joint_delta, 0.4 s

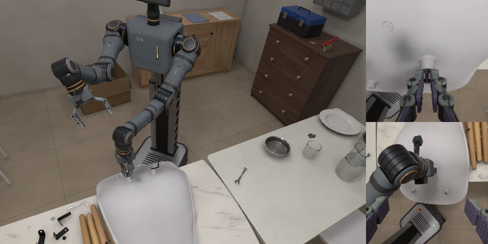R joints 66 -16 60 22 -115 166, 630 25 432, 5 47 -88, 65 -69 -33, 106. L joints 45 -10 53 -9 -95 -127, 638 133 158, 6 2 -100, 74 -67 3, 9. Torso joints 780. Camera 1198 553 1091, -71 -22 -67, -35 94 6

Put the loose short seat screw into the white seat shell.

R500500501500499500501 L499501503500502498515
